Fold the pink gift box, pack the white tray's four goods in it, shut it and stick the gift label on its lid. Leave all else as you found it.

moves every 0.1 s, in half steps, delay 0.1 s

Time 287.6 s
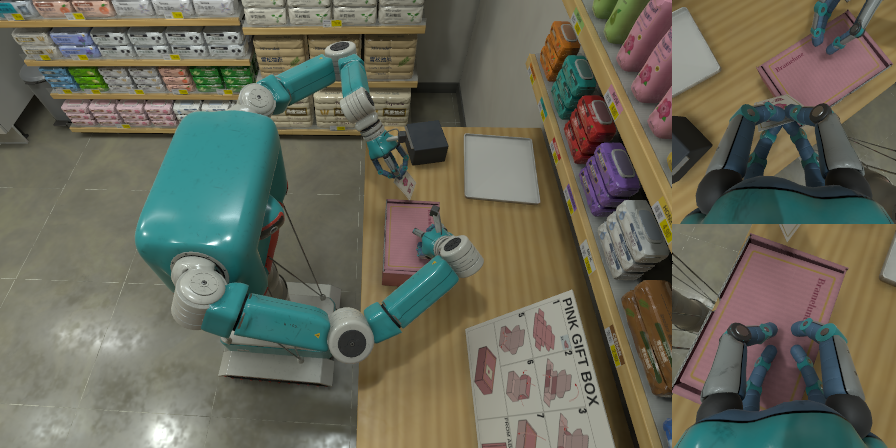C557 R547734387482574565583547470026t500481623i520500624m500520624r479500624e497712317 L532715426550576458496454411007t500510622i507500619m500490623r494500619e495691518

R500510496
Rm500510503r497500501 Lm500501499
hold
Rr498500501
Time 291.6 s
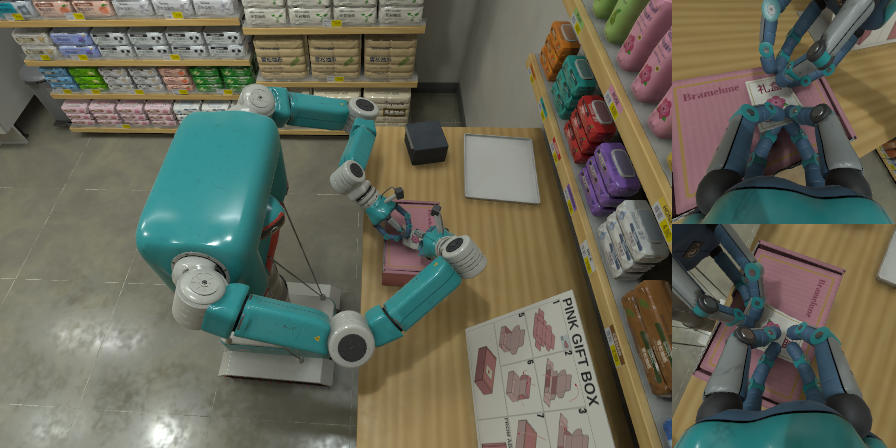C557 R547731385481574564582548470014t500486623i514500623m500514623r486500623e497711315 L534731389568558455511431428006t500509622i508500619m500490623r493500619e507715483

R497526508 Lm500500499
R498516504
Lt500498499
hold
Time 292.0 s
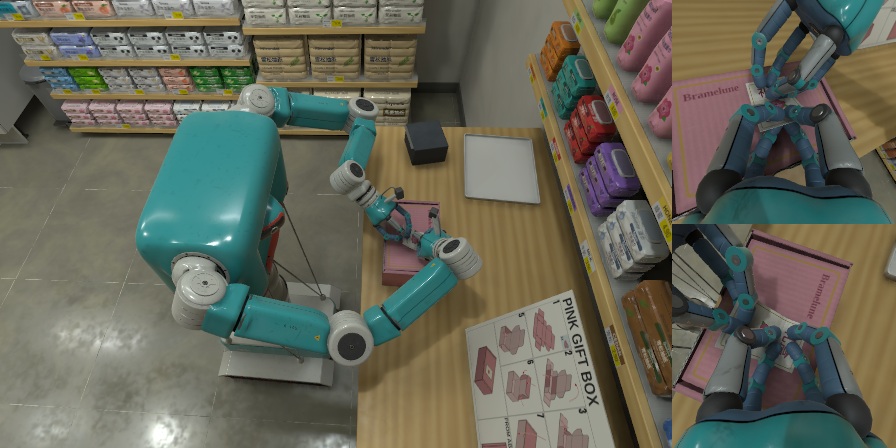C557 R547735386481574564582548469012t500486623i514500623m500512622r487500623e496712316 L534731389568558455511431428006t500509622i508500619m500490622r493500619e507715483

Rm500502501 Lm500501500
hold
Rm500503502
Rr498500501 Lm500501500
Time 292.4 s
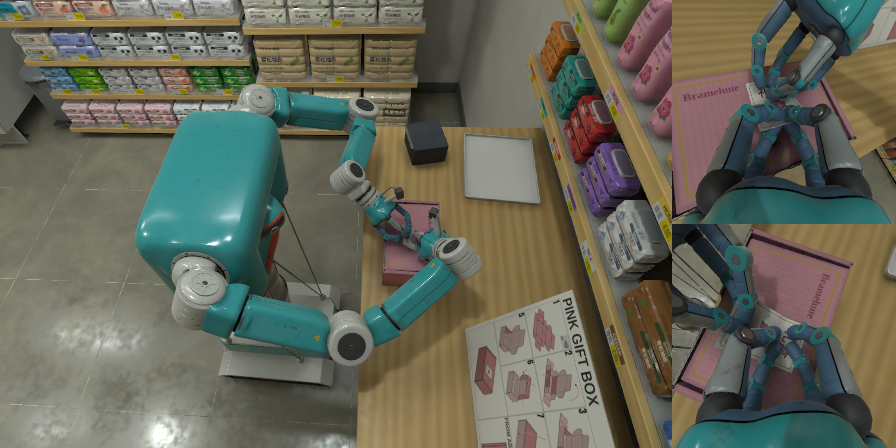C557 R547735386481574564582547469012t500486623i514500623m500512622r487500623e496712316 L534731389568558455511431428006t500509622i508500619m500490622r493500619e507715483

Rm500504502 L498496502
hold
hold
Rm500505502r497500502 Li499500500
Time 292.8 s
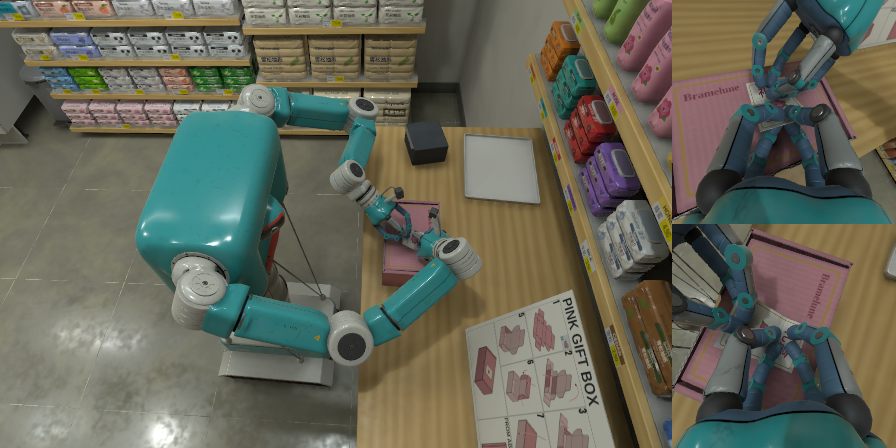C557 R547735386481574564582547469012t500486623i514500623m500512623r487500623e496712316 L534731389568558455511431428006t500509622i508500619m500490623r492500620e507715483

R496504500
R498508500
R498510500m500506502 Lt500499500
R498512500 Lt500500501i500500499
Rm500507503r496500502
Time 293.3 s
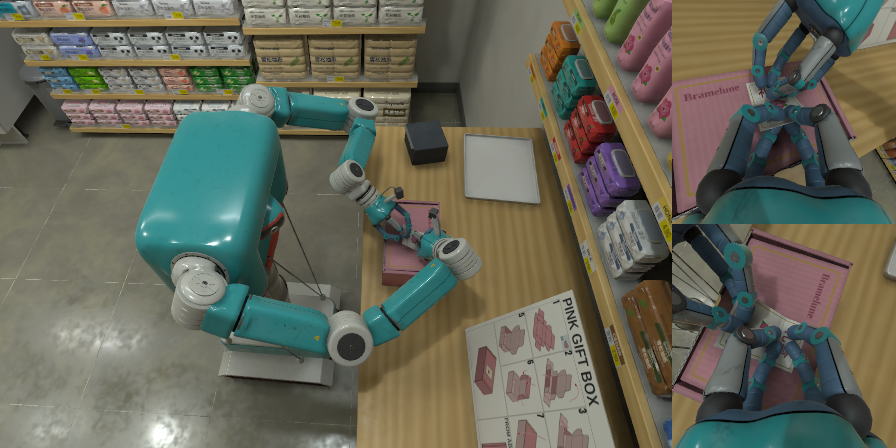C557 R547735386481574565583547470012t500486623i514500623m500512622r488500623e496713316 L534731389568557455511431428006t500509622i508500620m500490623r492500620e507715483

Rr495500502
R498512500m500508503r494500502
Lt500500499i499500500
Rm500509504 L500496500
Rr493500503
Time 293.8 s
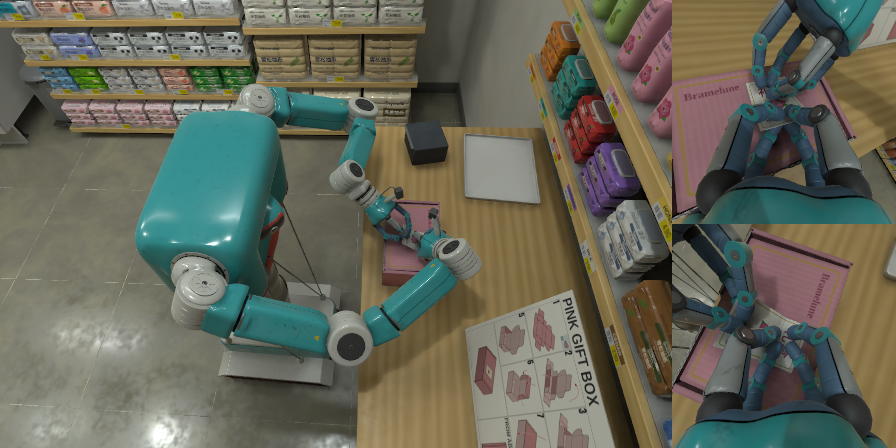C557 R547735386482574565583547470012t500486623i514500623m500511622r488500622e496713316 L534731389568557455511431428006t500509622i508500619m500490623r492500620e507715483

R496512500m500510504
Rr492500503
Rm500511505 Lr502500499
Rr491500503 Lt500503500i501500500m500498500r499500499
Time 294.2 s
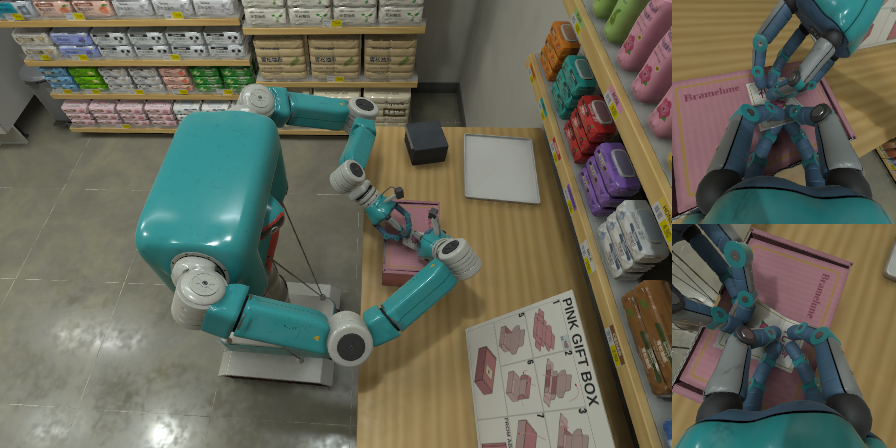C557 R547735386482574565583547469012t500486623i514500623m500511622r488500622e496713316 L534731389568557455511431428006t500510622i508500619m500490623r492500620e508715483

R498514500m500512505 Lt500515500i513500502m500485500r488500501
Rr490500504 Lt500515501i517500503m500483500r484500502
Rm500513505 Lt500510501i514500503m500488500r481500503
Rm500514505 Li507500502m500495501r483500503
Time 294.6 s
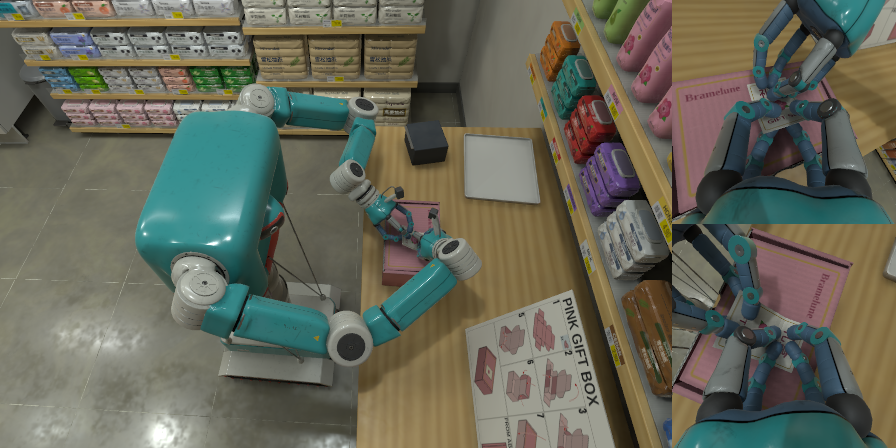C557 R547735386482574565583547470011t500486623i514500623m500511622r488500622e496713316 L534731389569557455511431428031t500523622i519500622m500478623r484500620e507715483

Rm500515506r489500504 Lr486500503
Rm500516506 Lr488500502
Lm500501500r491500502
R498512502m500517506r489500504 Lr493500502
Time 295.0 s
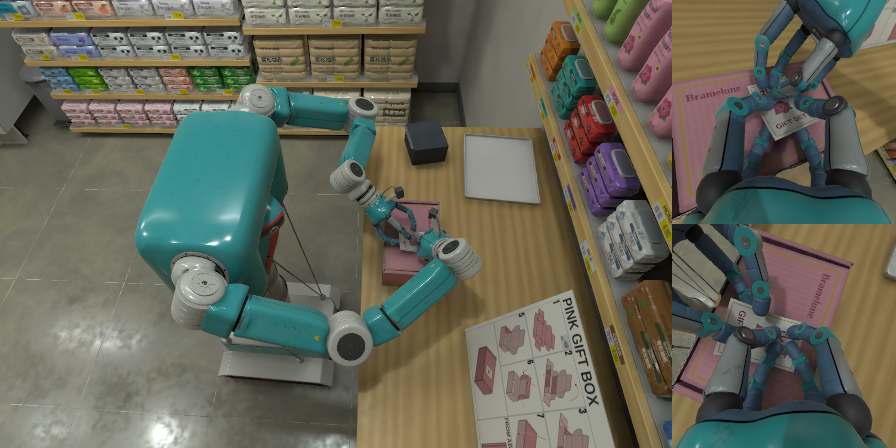C557 R546735386481574565583547470011t500486623i514500623m500511622r488500622e496713316 L534731389569557455511431428035t500524623i523500623m500476623r472500622e507715484

Rm500518506r488500505 Lr496500502
Lr498500502
Rm500518505 Lr500500501
Rm500518505r488500504 Lr505500499
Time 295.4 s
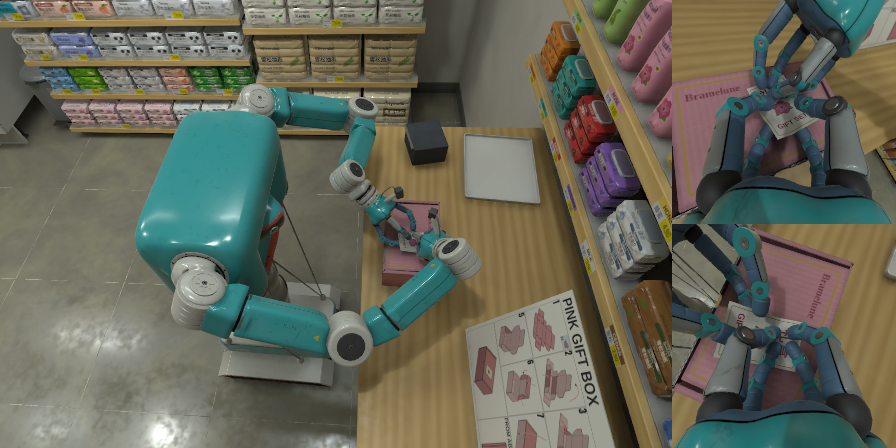C557 R546735386481574564583547469012t500486623i514500623m500511623r488500623e496713316 L534731389568557455511431428034t500524623i523500623m500476623r469500625e508715483

Rm500519505r487500504 L500498502r507500499
L501498508r506500499e501492508
R500514500m500519505 L500498514
L500498514
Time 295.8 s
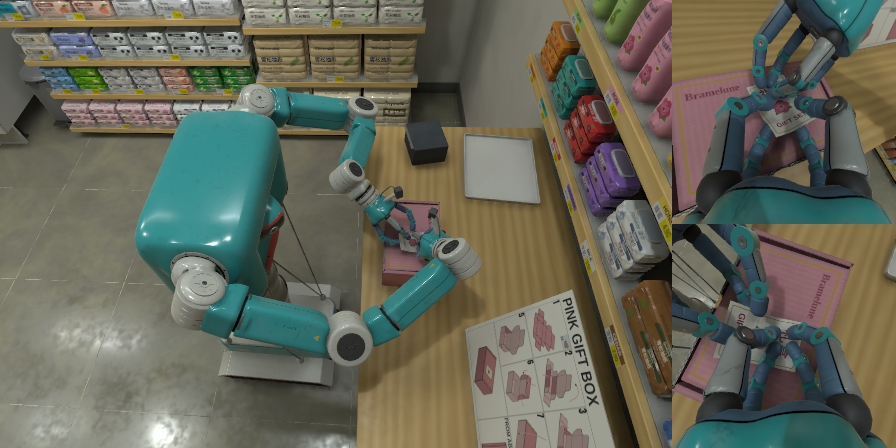C557 R546735386481574565583547470012t500486623i514500623m500512622r487500623e496713316 L534731390568557455511431428034t500524623i523500623m500476623r475500624e508714485

Rm500520506 L502500512
Rr487500505 L503500508
Rm500520506 L501498506
Rr486500505
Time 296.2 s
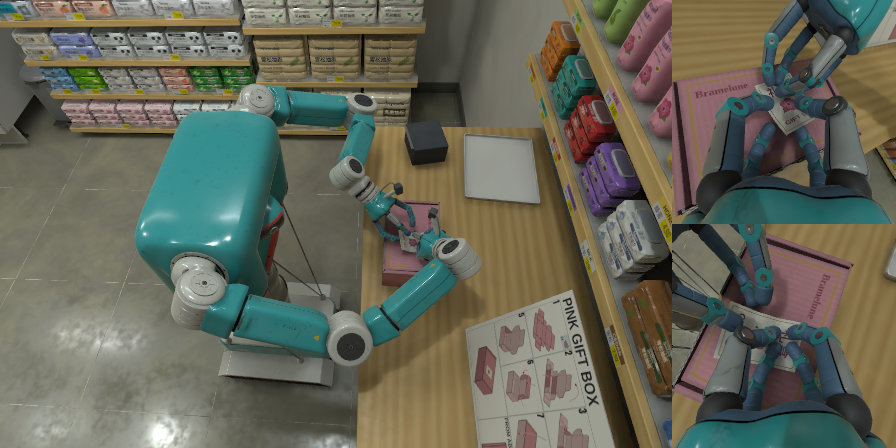C557 R546735386481574565583547470013t500486623i514500623m500512622r487500623e496713316 L534731392568557455511431428034t500524623i523500623m500476623r476500624e507714487

Rm500521506
hold
hold
hold
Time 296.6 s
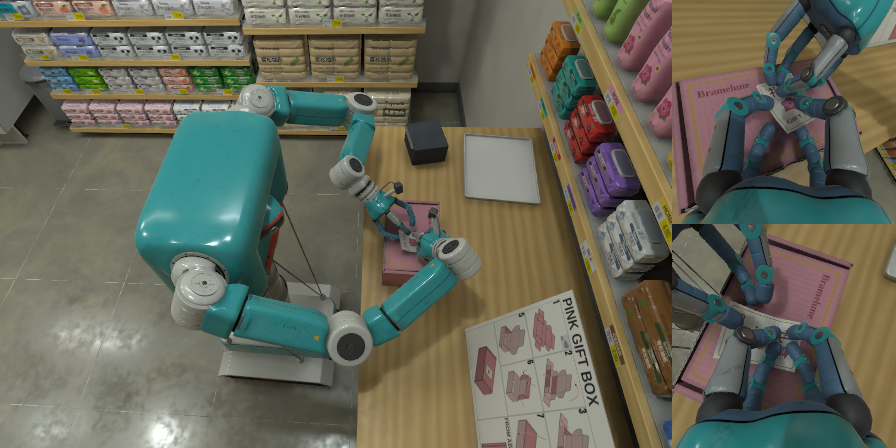C557 R546735386481574565583547470013t500486623i514500623m500513623r487500623e496713316 L534731392568557455511431428034t500524623i523500623m500476623r476500624e507714487

Rm500521506
Rm500522506 L502500500
Rr486500505
hold
hold
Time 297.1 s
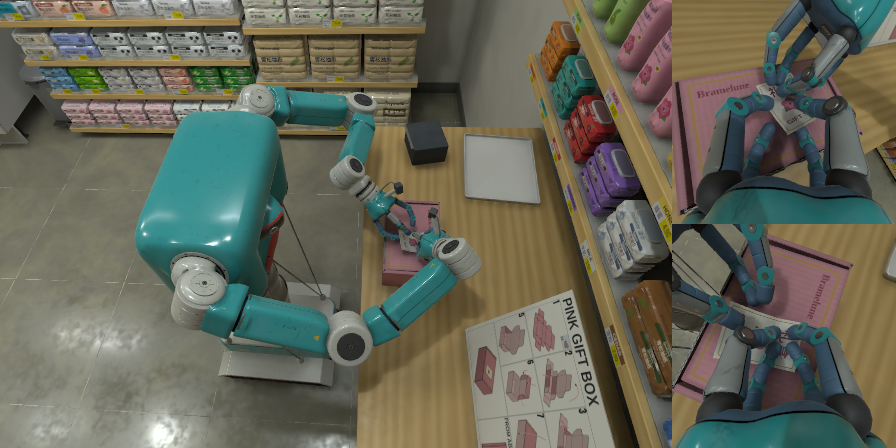C557 R546735386481574565583547470013t500486623i514500623m500513623r487500623e496713316 L534731392568557455511431428034t500524623i523500623m500476623r476500624e507714487

Rm500522506r485500504 L496498485
R498514500 L491500473
Rm500523506 L493500475
L498498488
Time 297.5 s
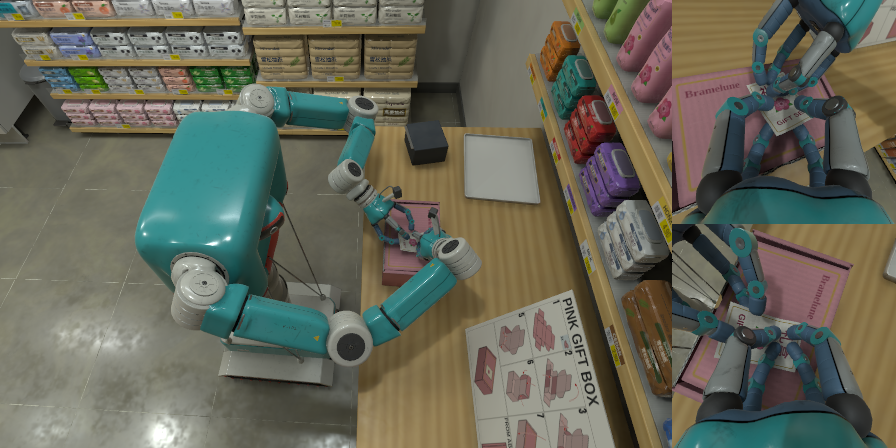C557 R546735386482574565583547470014t500486623i514500623m500514623r486500623e496713316 L533731388568557455511431428034t500524623i523500623m500476623r476500624e508714483

hold
hold
Rr487500504 L500498500
hold
Lt500496500i496500500m500505500r505500500
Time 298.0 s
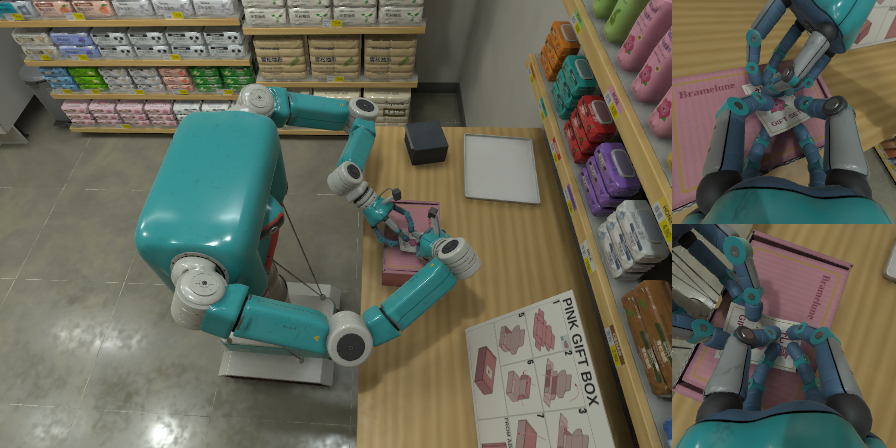C557 R546735386482574565583547470014t500486623i514500623m500514623r485500623e496713316 L532731388568557455511431428034t500524623i523500623m500476623r476500624e508714482

Lt500495500r506500500
R500514500r488500504 Lt500495500i495500500m500506500r506500500
Rm500522506 Lt500495500i495500500m500506499r506500499
Lt500495500i495500500m500506499r506500499
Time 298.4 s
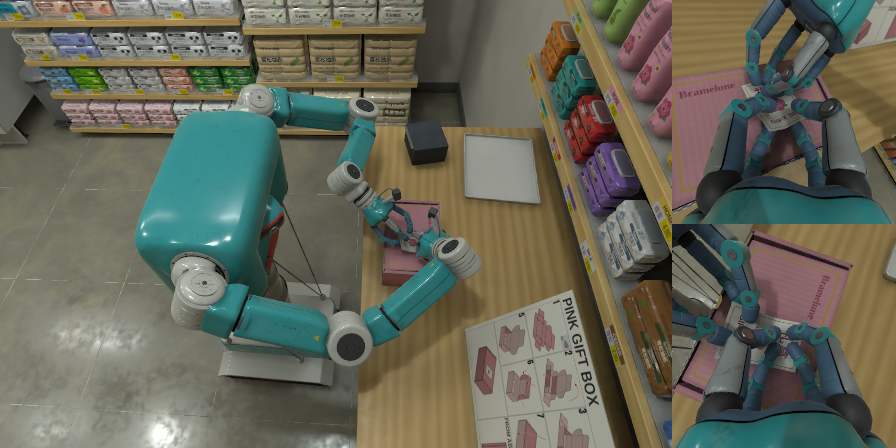C557 R546735386482574565583547470014t500486623i514500623m500514623r485500623e496713316 L532731388568557455511431428023t500518623i519500623m500482623r482500623e508714482

Lt500495500i495500500m500505500r506500500
Lt500495500i495500500m500505500r505500500
Rr489500504 Lt500495500i495500500m500504500r505500500
Lt500495500i495500500m500505500r506500500
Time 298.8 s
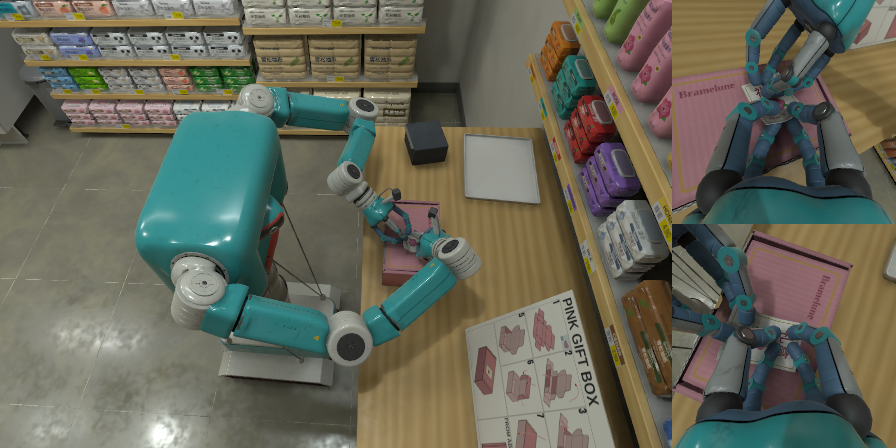C557 R546735386482574565583547470014t500486623i514500623m500514623r485500623e496713316 L532731388568557455511431428011t500512623i513500623m500487623r488500623e508714482

Rm500521505 Lt500495500i495500500m500505500r505500500
Rr490500504 Lt500495500i495500500m500505500r506500500
Lt500494500i494500500m500501500r506500500
Lt500494499i494500500m500501499r501500499
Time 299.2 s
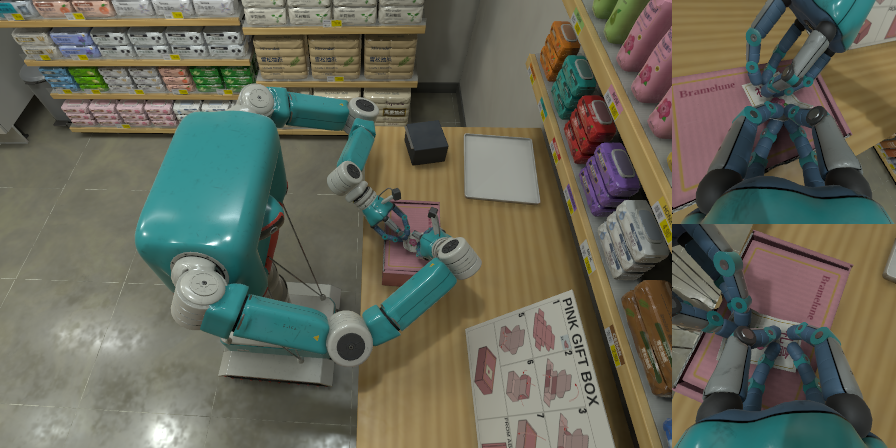C557 R546735386482574565583547470015t500486623i514500623m500514623r485500624e496712316 L532731388568557455511431428006t500509624i509500624m500489624r492500624e508714482

Lt500497498i497500498m500505498r504500498
Rm500520505r491500503 Lt500494496i493500495m500510495r509500495
Lt500494496i493500495m500511495r510500495
Li494500497m500509496r509500496
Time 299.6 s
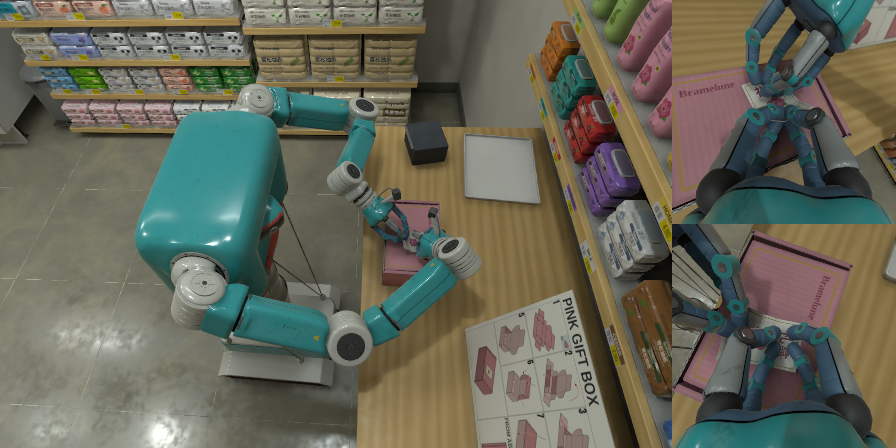C557 R546735386482574565583547470015t500486623i514500623m500515623r485500624e496712316 L532731388568557455511431428004t500508624i507500623m500490624r492500624e508714482

Rm500519505 Lt500495497
Rr492500503 Lr508500496
Lt500494497i494500497m500509496
Rr492500502 Lm500508496
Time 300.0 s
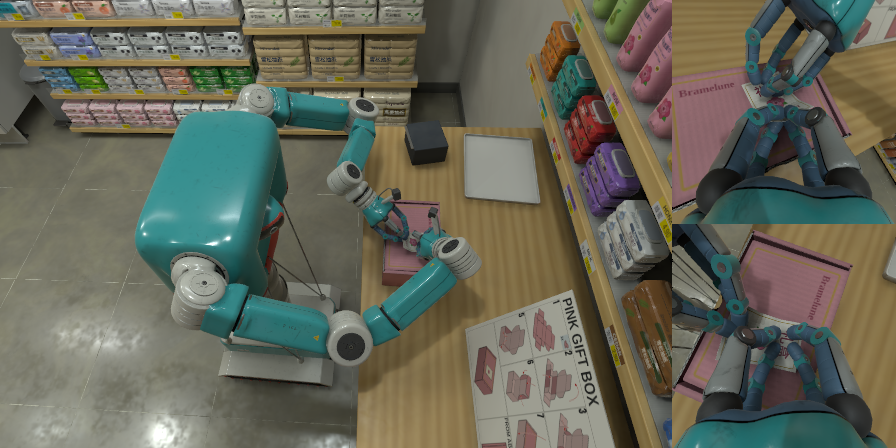C557 R546735386482574565583547470015t500486623i514500623m500515623r485500624e496712316 L532731388568557455511431428004t500508624i507500623m500490624r493500624e508714482

L502500502500504500500i493500496m500509496r509500495
Rm500518505 L503500508500516498500t500493496m500510495r510500494
Rr493500502 L506498515502526498500i492500495
L506498515502524500500
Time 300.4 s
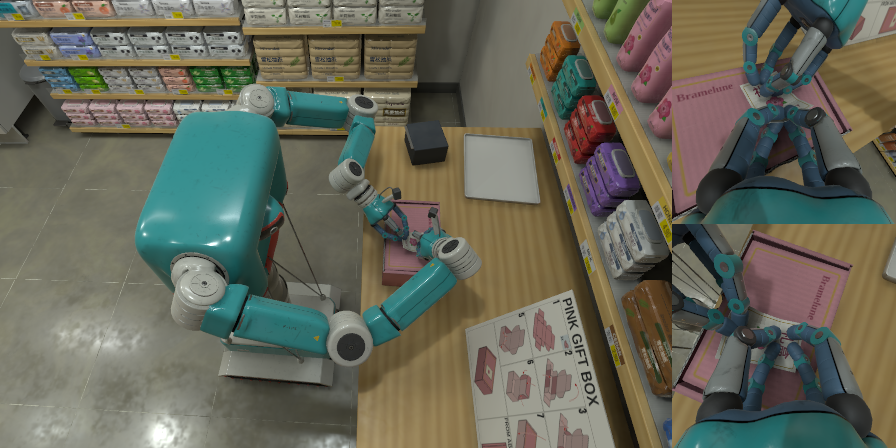C557 R546735386482574565583547470015t500486623i514500623m500515623r485500624e496712316 L532731389563557448503431427003t500508624i506500623m500491624r493500624e507713488

L505498511500518500500
Rr494500502 L503500506500510500500
Rm500517505
Li494500497m500508496
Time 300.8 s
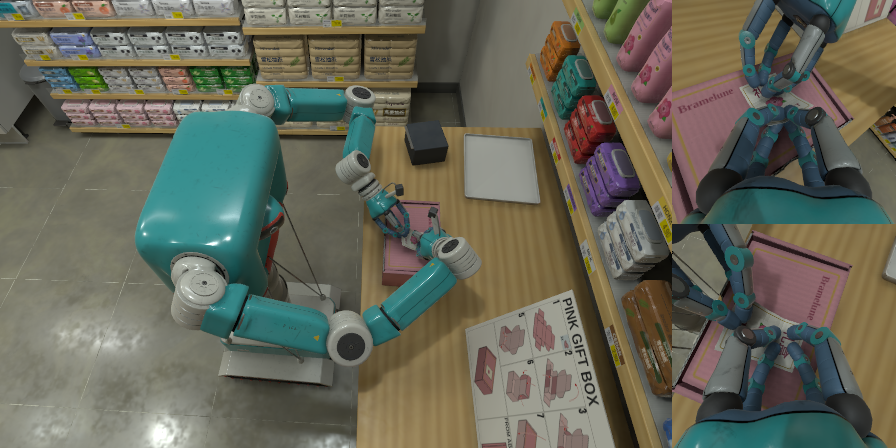C557 R546735386482574565583547470015t500486623i514500623m500515623r485500624e496713316 L533731390559557443497431427003t500508624i506500622m500491624r493500624e506712492

Rr495500502 Li493500496m500509495r510501495
Lr510501495
Lr510501495
Li502500500m500498500
Rm500516505r496500501 Lt500495498
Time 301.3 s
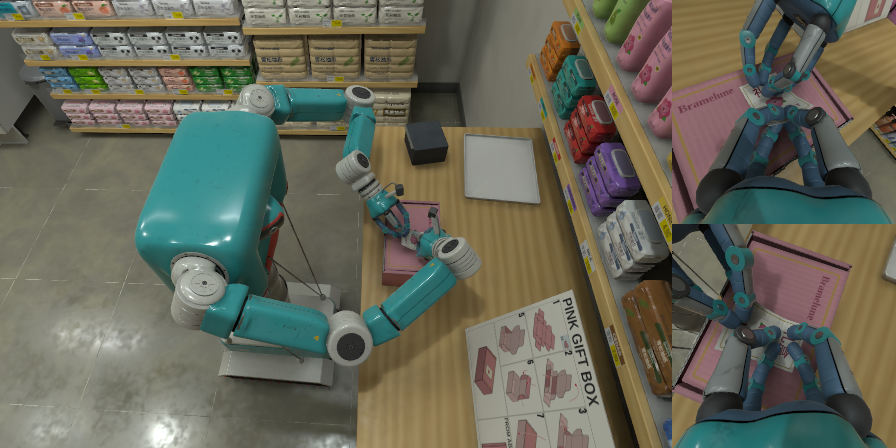C557 R546735386482574565583547470015t500486623i514500623m500515623r485500624e496713316 L533731390559557443497431427003t500508624i507500623m500491623r493500624e506712492

hold
Li502500500m500498500
Lt500495497
Rm500516505 L502498500i502500500m500498500
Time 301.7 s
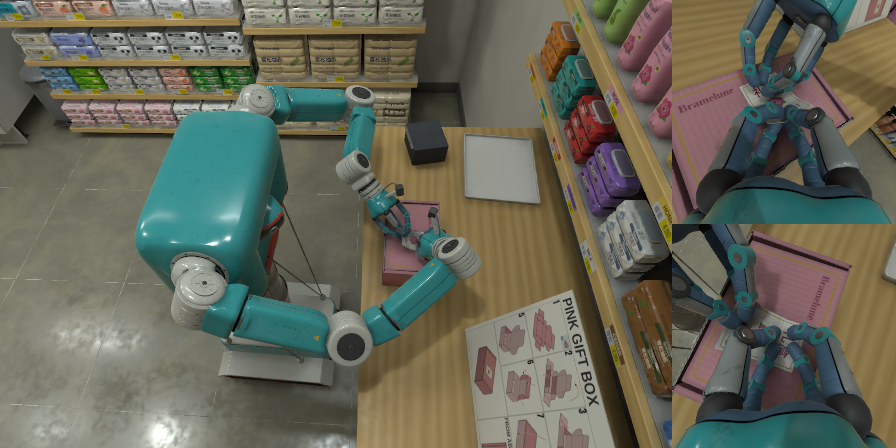C557 R546735386482574565583547470015t500486623i514500623m500514623r485500623e496713316 L533731390559557443497431427006t500508624i509500623m500488624r493500624e506712492

Rr497500501
hold
Rm500515505
hold
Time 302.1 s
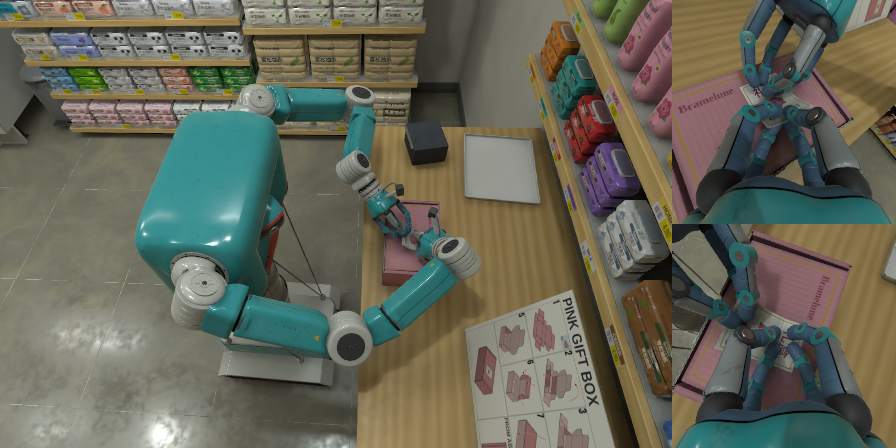C557 R546735386482574565583547470014t500486623i514500623m500514623r485500623e496713316 L533731390559557443497431427007t500508624i511500623m500487624r494500624e506711492

Rr498500501
hold
hold
Lt500502500i502500500m500498500r501500500
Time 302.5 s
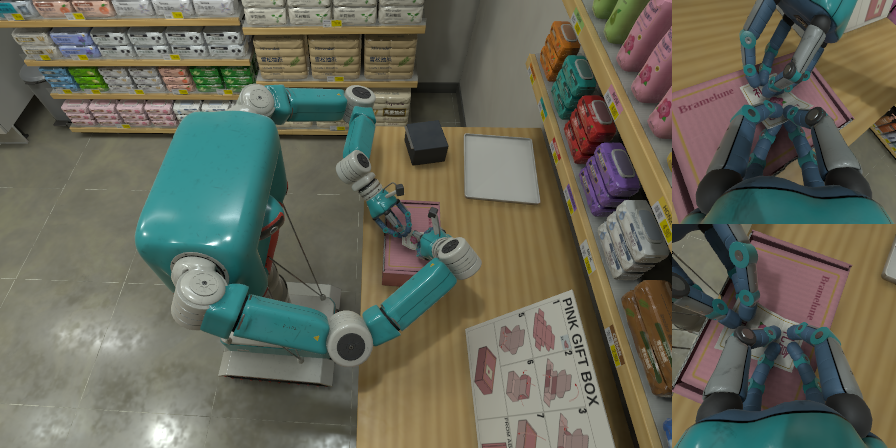C557 R546735386482574565583547470014t500486623i514500623m500514623r485500623e496713316 L533731390559557443497431427007t500508623i511500623m500487624r494500624e506711492

Rr498500501 Lr501500500
Rm500515505r499500501 Lt500502500r501500500
Lt500502500i502500500m500498500r501500500
Lt500503500r501500499
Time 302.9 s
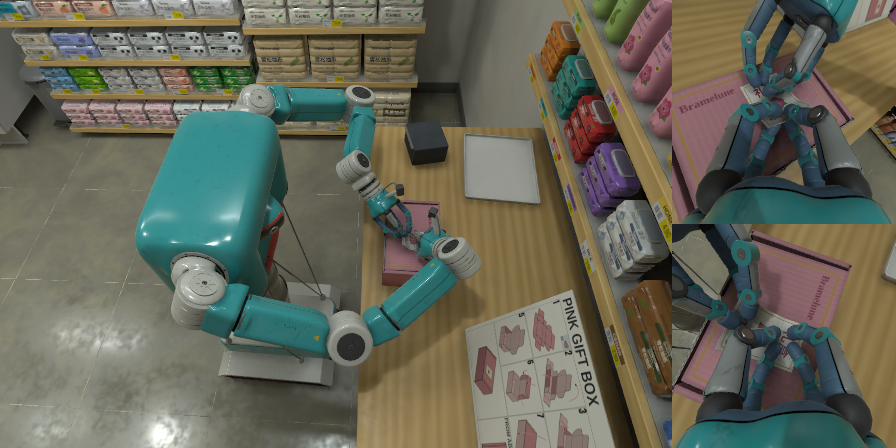C557 R547735386482574565583547470014t500486623i514500623m500514623r486500623e496713316 L533731390559558443497431427011t500510624i513500623m500485624r493500624e506711492

Li502500500m500498500
Lt500503500
Li502500500m500498500
Lt500503500
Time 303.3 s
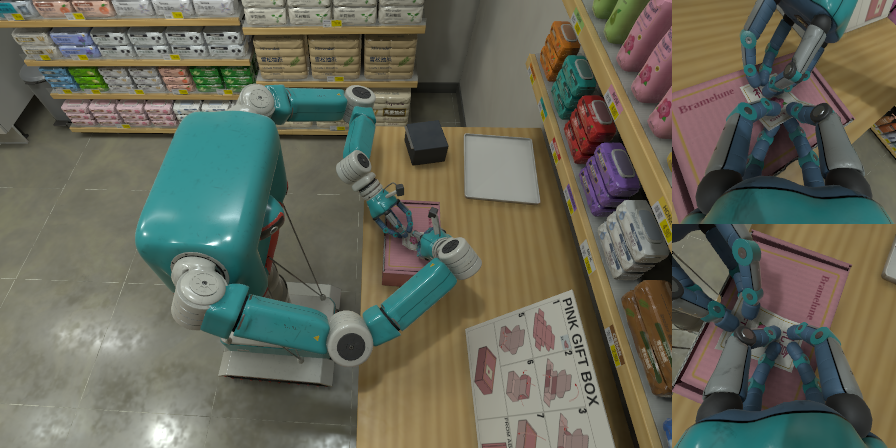C557 R547735386482574565583547470014t500486623i514500623m500514623r486500623e496713316 L533731390559558443497431427017t500514624i514500623m500483624r493500624e506711492

Rr499500501 Li502500500m500498500
Lt500503500
Lt500503500i502500500m500498500
L498498500
L492500501t500503500i502500500m500498500
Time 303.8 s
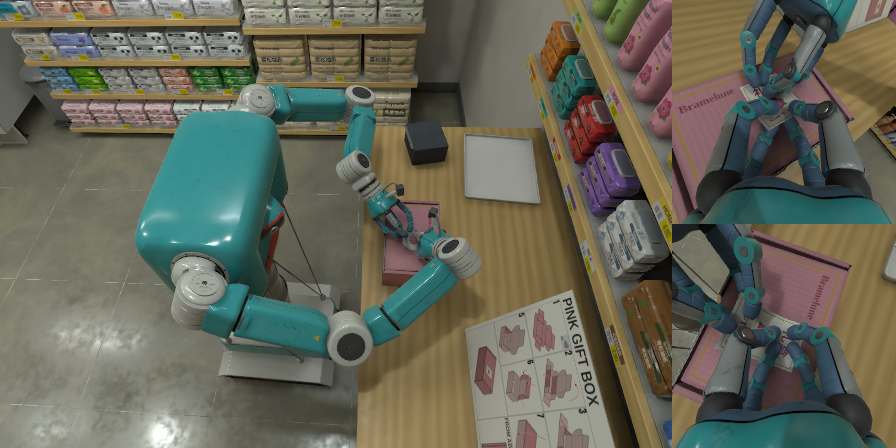C557 R547735386482574565583547470014t500486623i514500623m500513623r486500624e496713316 L533731390559558443497431427022t500517624i516500623m500481624r493500624e506712492

L486500502
L484498502t500503500i502500500m500498500
Rm500516505 L484496502t500503500
L486496500i502500500m500498500
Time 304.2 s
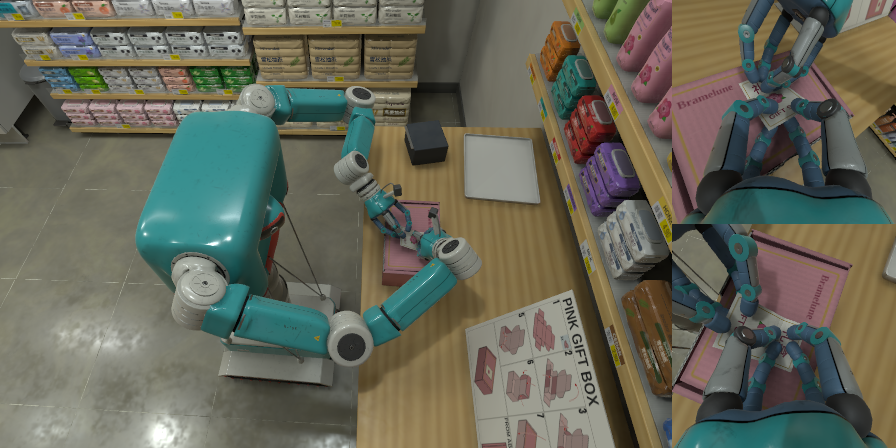C557 R547735386482574565583547470012t500486623i514500623m500512623r488500623e496713316 L531732391559558444497432427027t500520624i518500623m500480624r493500624e506712492

Rm500517505r497500501 Lt500503500i502500500
Rm500518505r496500501 Li502500500m500498500
R498512498 L492494499t500503499i502500500
Li502500500
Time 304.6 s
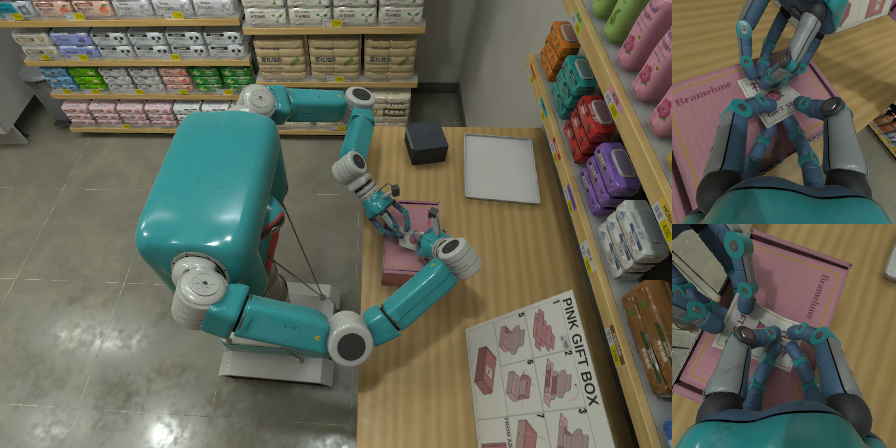C557 R546735386481574565583547470012t500486623i514500623m500512623r488500623e496713316 L530732391559558444497432427032t500524624i520500623m500478624r493500624e506713492

Rm500519505r495500501 Lt500502500i503500501
R498514498m500519506 Li502500500
hold
R498516498m500519506r495500502 Lt500499500
